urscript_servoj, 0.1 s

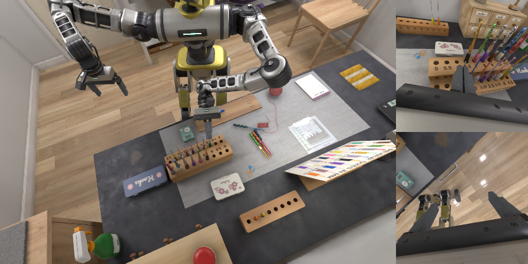R joints -7 112 19 123 -66 87 -143, 323 -336 254, 0 0 -100, 0 -100 0, 110. L joints 93 17 -122 123 20 -97 126, 458 67 124, 88 10 -46, 11 -99 0, 1. Torso joints 351. Base. Camera 822 113 835, -47 -12 -87, -6 99 -10
servoj([-0.1221, 1.9507, 0.3291, 2.1476, -1.1499, 1.5229, -2.4885]) # right
rq_move(0) # right
servoj([1.6190, 0.2915, -2.1340, 2.1437, 0.3506, -1.6980, 2.2073]) # left
rq_move(252) # left
set_torso([0.351])
set_base([0.000, 0.000, 0.0000])

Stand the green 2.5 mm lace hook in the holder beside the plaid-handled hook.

servoj([1.6165, 0.2906, -2.1359, 2.1456, 0.3481, -1.7012, 2.2100]) # left
rq_move(218) # left
